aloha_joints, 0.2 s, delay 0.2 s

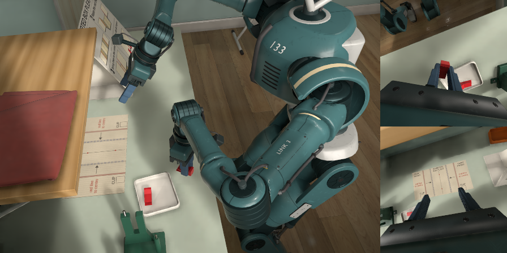R joints 108 22 -99 103 -109 80 -95, 527 -41 223, 56 -2 -83, -3 -100 0, 70. L joints 81 45 -93 122 -102 85 46, 372 145 64, 4 0 -100, 53 85 3, 19. Torso joints 358. Base. Camera 406 816 869, -5 -72 -69, -99 11 -4
[1.422, 0.779, -1.621, 2.132, -1.784, 1.492, 0.802, 0.18, 1.879, 0.384, -1.731, 1.794, -1.901, 1.392, -1.655, 0.64, 0.358, 0.000, 0.000, 0.000]

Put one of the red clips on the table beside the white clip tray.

[1.357, 0.747, -1.653, 2.134, -1.831, 1.462, 1.201, 0.00, 1.878, 0.385, -1.731, 1.795, -1.902, 1.391, -1.654, 0.64, 0.358, 0.000, 0.000, 0.000]
